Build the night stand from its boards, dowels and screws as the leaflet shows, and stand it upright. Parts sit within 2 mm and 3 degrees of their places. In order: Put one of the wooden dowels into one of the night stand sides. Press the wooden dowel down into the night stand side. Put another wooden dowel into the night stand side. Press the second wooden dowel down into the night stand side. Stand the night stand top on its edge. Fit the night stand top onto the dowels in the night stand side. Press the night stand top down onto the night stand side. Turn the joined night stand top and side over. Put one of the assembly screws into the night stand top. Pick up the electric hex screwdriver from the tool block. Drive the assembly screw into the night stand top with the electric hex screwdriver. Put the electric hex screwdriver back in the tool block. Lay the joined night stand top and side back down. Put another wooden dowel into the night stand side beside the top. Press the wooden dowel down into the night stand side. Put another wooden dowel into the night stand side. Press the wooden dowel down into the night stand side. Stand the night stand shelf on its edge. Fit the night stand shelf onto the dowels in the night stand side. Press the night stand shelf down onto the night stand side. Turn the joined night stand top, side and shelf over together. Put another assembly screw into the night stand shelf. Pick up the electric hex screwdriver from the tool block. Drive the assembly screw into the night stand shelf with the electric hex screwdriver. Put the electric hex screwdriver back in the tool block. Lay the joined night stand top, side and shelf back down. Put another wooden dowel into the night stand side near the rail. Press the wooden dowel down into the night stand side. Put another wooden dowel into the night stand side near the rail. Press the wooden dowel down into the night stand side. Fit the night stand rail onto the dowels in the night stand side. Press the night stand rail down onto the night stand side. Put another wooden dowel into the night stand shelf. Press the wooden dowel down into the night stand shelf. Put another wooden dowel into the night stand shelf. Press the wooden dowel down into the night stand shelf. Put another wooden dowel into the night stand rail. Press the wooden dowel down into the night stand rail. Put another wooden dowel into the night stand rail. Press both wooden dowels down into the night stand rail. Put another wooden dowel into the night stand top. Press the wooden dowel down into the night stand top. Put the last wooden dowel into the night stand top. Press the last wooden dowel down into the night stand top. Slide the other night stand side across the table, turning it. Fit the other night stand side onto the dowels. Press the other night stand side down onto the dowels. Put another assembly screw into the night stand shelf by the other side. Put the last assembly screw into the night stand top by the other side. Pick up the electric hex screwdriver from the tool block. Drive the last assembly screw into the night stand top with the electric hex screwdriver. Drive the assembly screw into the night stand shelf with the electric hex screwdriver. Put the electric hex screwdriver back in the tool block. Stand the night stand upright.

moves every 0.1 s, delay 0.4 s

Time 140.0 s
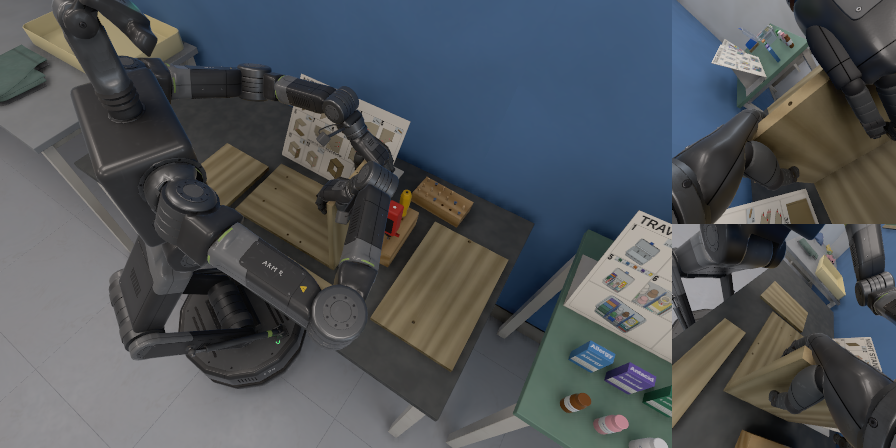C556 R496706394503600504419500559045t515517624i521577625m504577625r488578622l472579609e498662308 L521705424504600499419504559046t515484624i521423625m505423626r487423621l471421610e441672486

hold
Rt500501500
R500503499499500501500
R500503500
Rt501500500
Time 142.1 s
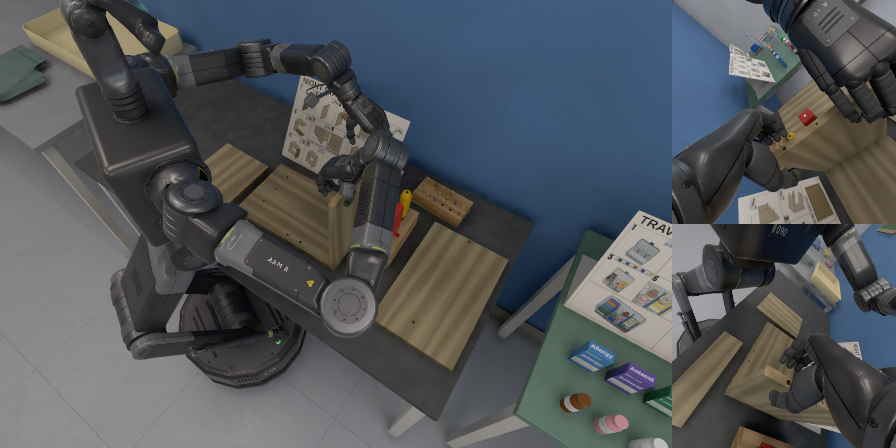C556 R497683392500600499419500559045t515517624i521577625m504577625r488578622l473579609e501655310 L514676429506600507420500560056t515489624i521418625m504418626r487417621l472415609e441655493

R499493501 L490497505
hold
L498499501500500500500
L499499500
hold
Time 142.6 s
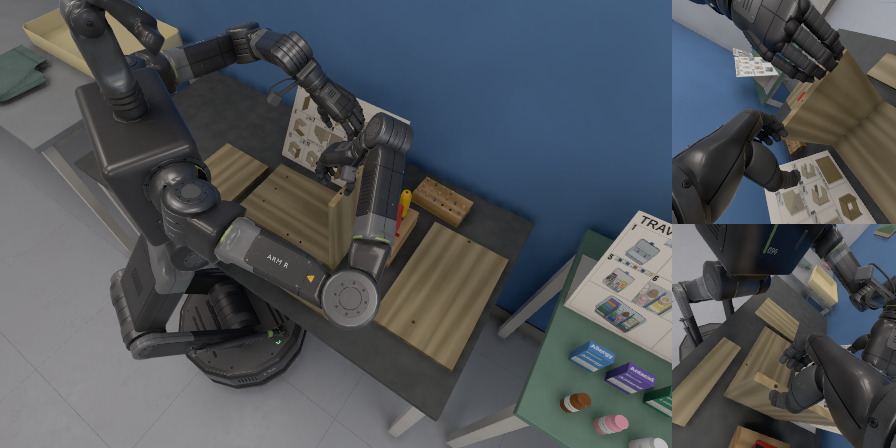C556 R497673392499600499419500559045t515517624i521577625m504577625r488578622l473579609e503652312 L499671437517595526421498561056t515489624i521418625m504418626r487417621l472415609e435651503

hold
R499499500
hold
L499500501
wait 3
L498499500
B498494500
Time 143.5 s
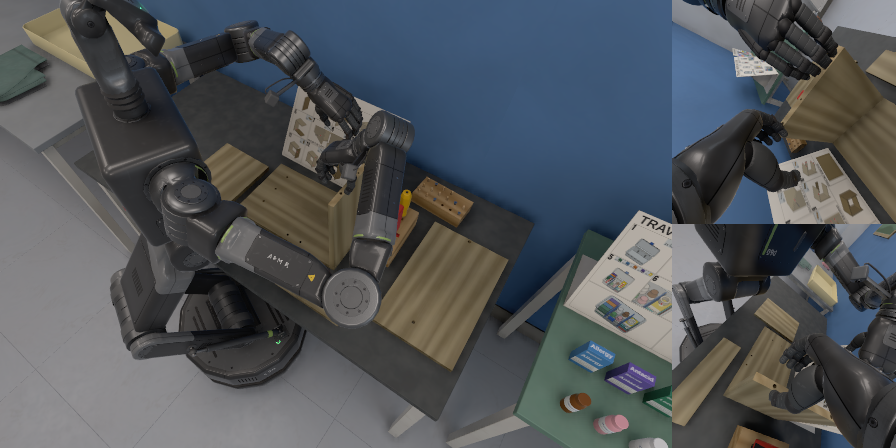C556 R498673392499600499419500559045t515517624i521577625m504577625r488578622l473579609e503652313 L499671437518595527421497561056t515489624i521418625m504418626r487417621l472415609e434651503

B495485500
B491474500
B487464500
B484455500
B482448501
B481445501
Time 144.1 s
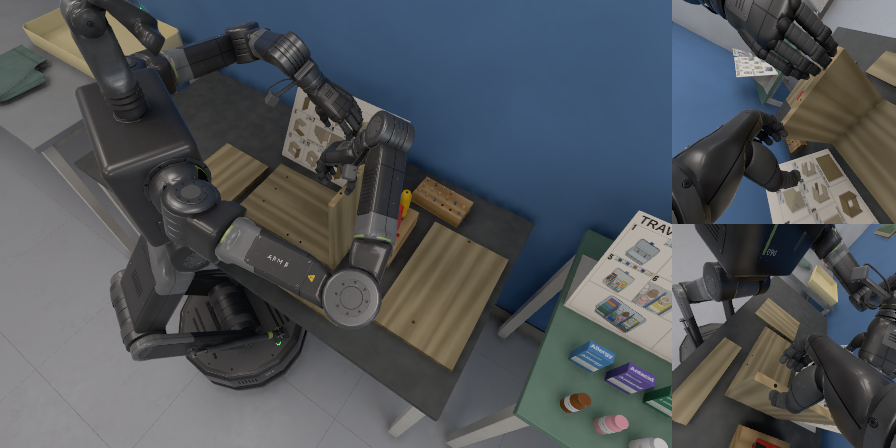C556 R498673391499600498419500559045t515517624i521577625m504577625r488578622l473579609e504652310 L499671436518595526421498561056t515489624i521418625m504418626r487417621l472415609e435651500

B480443500
B480444500
B481446500
B483451501
B485458500
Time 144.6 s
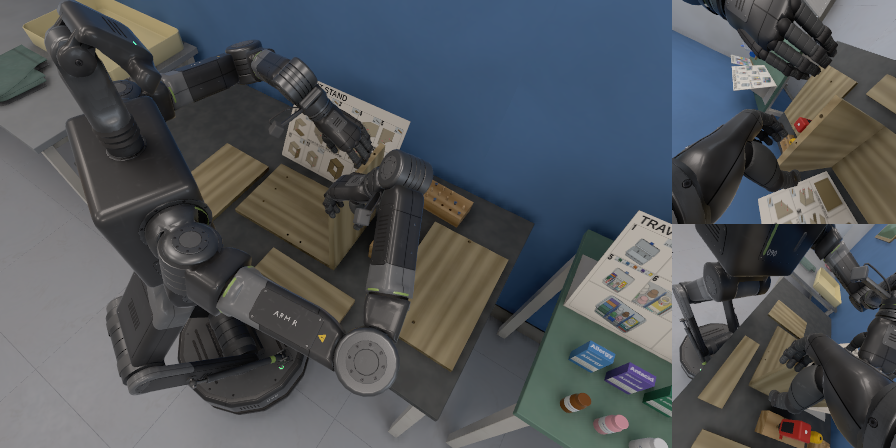C556 R503673364499600499419500559045t515517624i521577625m504577625r488578622l473579609e509652285 L504671410518595527421497561056t515489624i521418625m504418626r487417621l472415609e440651476

B488467500
B492477500
B496488500
hold
hold
